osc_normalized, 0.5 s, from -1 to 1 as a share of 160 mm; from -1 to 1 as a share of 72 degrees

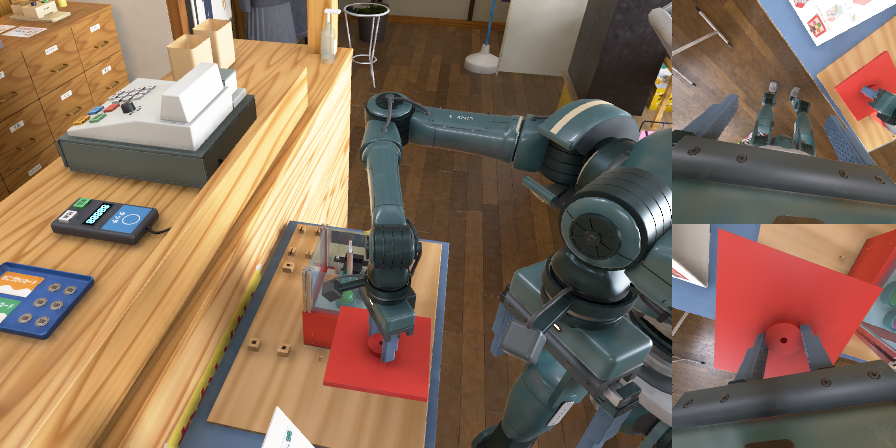R 411 -189 206, 0 0 -100, -9 -100 0, 42. L 406 94 448, 0 0 -100, 0 -100 0, 110. Base. Camera 717 275 876, -34 -72 -61, -91 42 1

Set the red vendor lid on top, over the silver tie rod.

[-0.090, -0.373, 0.495, -0.004, -0.008, -0.007, 0.42, 0.000, 0.000, 0.000, 0.000, 0.000, 0.000, -1.00, 0.000, 0.000, 0.000]
